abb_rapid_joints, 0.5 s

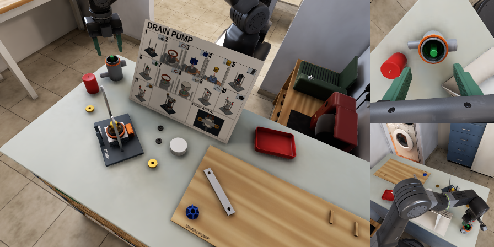R joints 37 44 74 0 62 -91, 469 -388 148, 0 0 -100, -81 59 0, 66. Torso joints 539. Base. Camera 962 153 646, -55 -22 -80, -48 88 9
MoveAbsJ [36.8,43.8,74.0,0.1,61.9,-90.5], vmax, fine, tool0;
g_MoveTo 66.0;
Set_torso [538.8];
Set_base [0.0,0.0,0.0];

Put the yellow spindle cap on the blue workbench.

MoveAbsJ [27.4,41.9,66.5,0.1,71.4,-81.1], vmax, fine, tool0;
g_MoveTo 34.0;
